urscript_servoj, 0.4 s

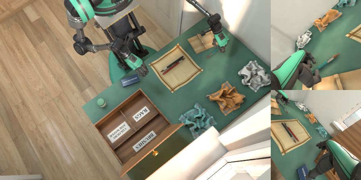R joints 3 19 -18 133 15 -89 10, 393 -116 966, 1 0 -100, 94 35 1, 96, tips 15 -12 123, 21 106 124, 4 106 125, -13 107 122, -28 104 102. L joints 20 35 -9 73 37 -52 -3, 554 404 819, 0 1 -100, -100 0 0, 11, tips 17 -29 106, 18 -66 108, 7 -43 74, -10 -40 66, -21 -39 59. Torso joints 344. Base. Camera 946 -360 2203, -34 11 -93, 59 80 -12
servoj([0.0543, 0.3312, -0.3113, 2.3274, 0.2648, -1.5531, 0.1688]) # right
rq_move(0) # right
set_thumb([0.015, -0.012, 0.123]) # right
set_index([0.021, 0.106, 0.124]) # right
set_middle([0.004, 0.106, 0.125]) # right
set_ring([-0.013, 0.107, 0.122]) # right
set_little([-0.028, 0.104, 0.102]) # right
servoj([0.3491, 0.6140, -0.1614, 1.2734, 0.6535, -0.9017, -0.0512]) # left
rq_move(227) # left
set_thumb([0.017, -0.029, 0.106]) # left
set_index([0.018, -0.066, 0.108]) # left
set_middle([0.007, -0.043, 0.074]) # left
set_ring([-0.010, -0.040, 0.066]) # left
set_little([-0.021, -0.039, 0.059]) # left
set_torso([0.344])
set_base([0.000, 0.000, 0.0000])

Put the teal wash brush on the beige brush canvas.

servoj([0.3554, 0.5924, -0.1737, 1.2121, 0.6521, -0.8499, -0.0772]) # left
rq_move(226) # left
set_index([0.018, -0.065, 0.108]) # left
set_base([0.000, 0.000, 0.0002])
